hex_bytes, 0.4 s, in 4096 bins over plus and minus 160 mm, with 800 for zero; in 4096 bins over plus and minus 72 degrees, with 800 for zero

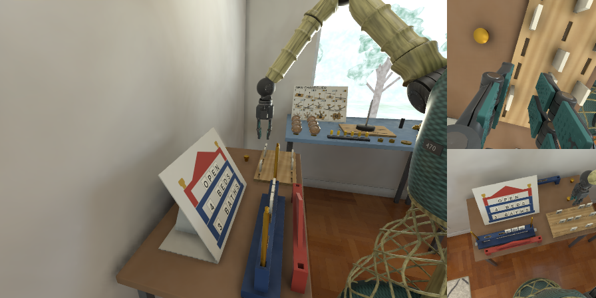R 198 355 1022, 1 100 0, 96 -1 -28, 30. Camera 515, -1 39 92, 100 2 0

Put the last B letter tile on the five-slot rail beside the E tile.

C788329A2800800800BAD
